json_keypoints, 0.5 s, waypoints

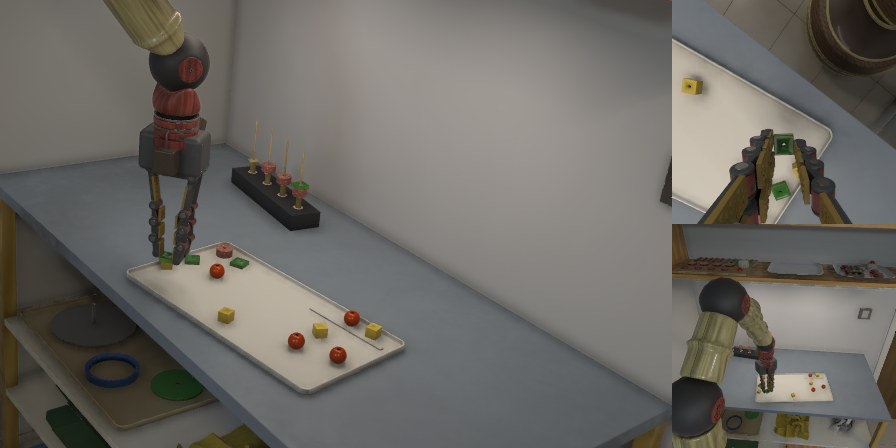R 527 49 67, 0 0 -100, -80 60 0, 22. Base. Camera 134 -1196 691, 43 81 -40, 90 -42 12
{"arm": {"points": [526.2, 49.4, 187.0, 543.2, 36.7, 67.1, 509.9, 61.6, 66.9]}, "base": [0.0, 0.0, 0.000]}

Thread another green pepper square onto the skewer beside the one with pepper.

{"arm": {"points": [538.1, 58.7, 207.9, 552.2, 47.8, 87.9, 523.6, 69.2, 88.0]}, "base": [-0.1, 0.1, 0.000]}
